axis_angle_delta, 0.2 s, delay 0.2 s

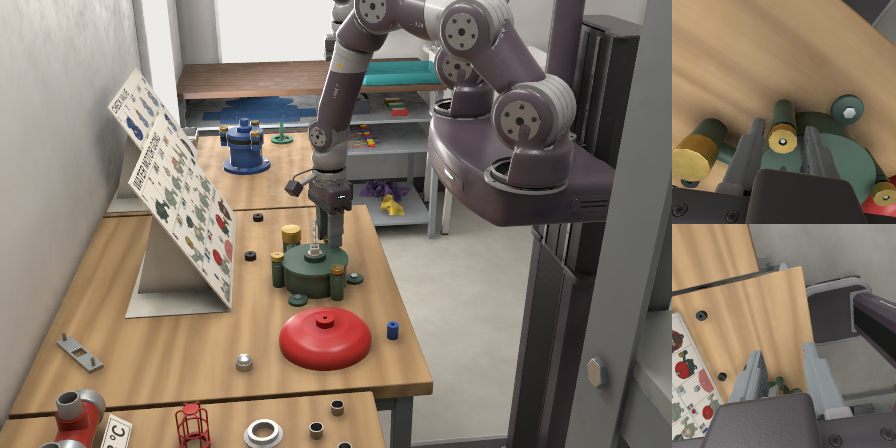R 286 -324 1163, 0 -1 -100, -100 2 0, 35. L 352 -71 928, 0 0 -100, -39 92 0, 35. Base. Camera 472 1157 1545, -10 -90 -43, -99 11 -1

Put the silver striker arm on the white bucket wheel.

right position: 0.0 0.0 0.0; rotation: -0.96 0.28 0.04 0.1
left position: 0.0 0.1 2.0; rotation: -0.12 -0.25 -0.96 0.2
